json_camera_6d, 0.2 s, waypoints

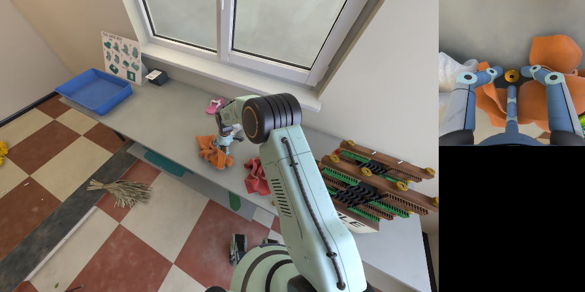R 27 14 884, 1 55 84, -68 61 -40, 38, tips 0 -27 147, 23 13 146, -24 13 146. Base. Camera 774, 0 -55 -84
{"arm": {"position": [0.027, 0.014, 0.884], "rotation": [0.732, 0.567, -0.377, -0.681, 0.614, -0.399], "gripper": 0.038, "thumb": [0.000, -0.027, 0.147], "index": [0.023, 0.013, 0.146], "middle": [-0.024, 0.013, 0.146]}, "base": [0.000, 0.000, 0.000]}

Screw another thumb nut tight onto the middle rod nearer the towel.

{"arm": {"position": [0.027, 0.018, 0.890], "rotation": [0.731, 0.568, -0.377, -0.682, 0.613, -0.399], "gripper": 0.039, "thumb": [0.000, -0.027, 0.147], "index": [0.024, 0.013, 0.147], "middle": [-0.024, 0.013, 0.147]}, "base": [0.000, 0.000, 0.000]}
